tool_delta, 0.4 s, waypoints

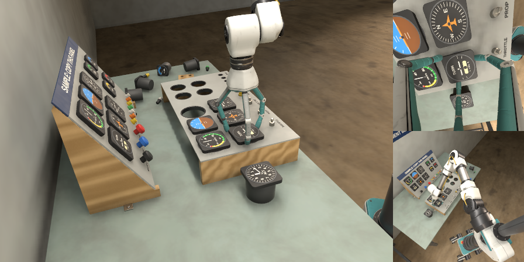R 101 494 772, 3 100 0, 89 -2 -46, 88, tips 0 -52 198, 44 25 199, -43 25 199. Base. Camera 1392, -4 53 85, 100 8 0

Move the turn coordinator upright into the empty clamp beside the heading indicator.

R502501509500500500485t500547490i444467480m555467481 B500500500
